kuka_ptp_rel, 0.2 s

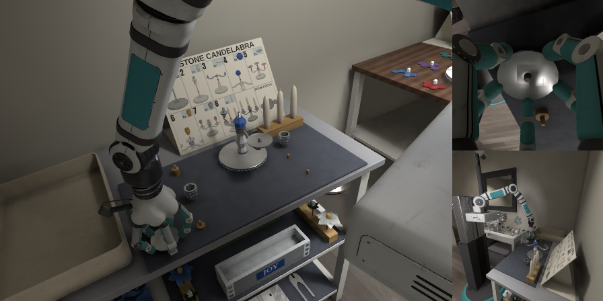R joints -27 61 91 0 28 111, 554 253 874, 0 0 -100, 10 -100 0, 62, tips 0 -39 147, 37 -12 146, 23 32 146, -22 31 146, -37 -12 147. Torso joints 859. Base. Camera 85 414 1437, 63 -50 -59, -68 -73 -10

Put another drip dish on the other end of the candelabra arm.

PTP_REL {A1 1.15, A2 -3.16, A3 1.63, A4 -0.09, A5 1.61, A6 -0.08}
GRIP(46.2)
SET_thumb({thumb_x 0.0, thumb_y 1.4, thumb_z -1.0})
